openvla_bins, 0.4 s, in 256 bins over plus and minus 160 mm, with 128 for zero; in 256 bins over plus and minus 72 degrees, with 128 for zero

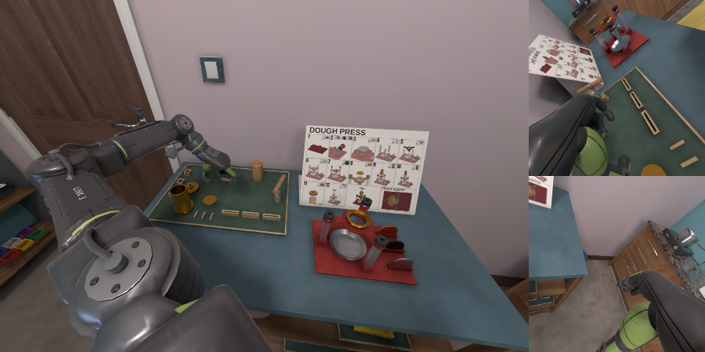R 498 291 151, 0 79 62, 77 -39 50, 96, tips 15 -12 123, 21 106 124, 4 106 125, -13 107 122, -28 104 102. L -154 26 706, 0 79 62, -99 -9 11, 37, tips 15 -11 113, 15 -83 114, 7 -43 74, -10 -40 66, -21 -39 60. Base. Head 51 38. Camera 574, 0 -79 -62

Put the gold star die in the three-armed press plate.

128 128 128 128 128 128 255 128 128 128 128 128 128 128 128 128 128 128 128 128 128 128 86 161 167 127 122 123 99 128 128 128 128 128 128 128 128 128 128 128 128 128 128 128 128 128 128 128 128
